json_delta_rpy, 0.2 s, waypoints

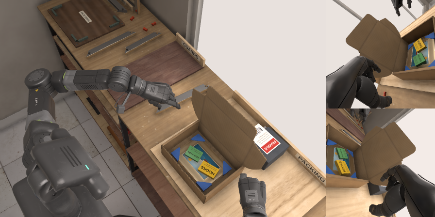R 470 -205 183, 42 12 -90, 52 78 35, 44, tips 15 7 125, 15 87 125, 6 44 74, -10 40 66, -22 39 59. L 472 204 184, 42 -14 -90, -51 78 -36, 44, tips 15 -7 124, 15 -87 126, 6 -43 74, -10 -40 66, -21 -39 59. Base. Camera 54 -307 1158, 34 44 -83, 79 -61 0

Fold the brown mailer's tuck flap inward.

{"right": {"position": {"x": 13.4, "y": 7.2, "z": 15.8}, "rotation": {"roll": 9.4, "pitch": 0.5, "yaw": 3.0}, "thumb": {"thumb_x": 0.2, "thumb_y": 0.1, "thumb_z": 0.0}, "index": {"index_x": 0.1, "index_y": 0.5, "index_z": 0.0}, "middle": {"middle_x": 0.0, "middle_y": 0.0, "middle_z": 0.1}, "ring": {"ring_x": -0.1, "ring_y": -0.3, "ring_z": -0.4}, "little": {"little_x": 0.4, "little_y": 0.1, "little_z": -0.6}}, "left": {"position": {"x": 12.6, "y": -7.4, "z": 15.5}, "rotation": {"roll": -9.1, "pitch": 0.5, "yaw": -3.0}, "thumb": {"thumb_x": 0.3, "thumb_y": 0.2, "thumb_z": 0.1}, "index": {"index_x": 0.4, "index_y": 0.1, "index_z": 0.1}, "middle": {"middle_x": 0.0, "middle_y": 0.0, "middle_z": 0.1}, "ring": {"ring_x": -0.3, "ring_y": -0.1, "ring_z": 0.6}, "little": {"little_x": 0.7, "little_y": -0.1, "little_z": 0.0}}, "base": {"forward": 0.0, "left": -0.1, "turn_left": 0.0}}
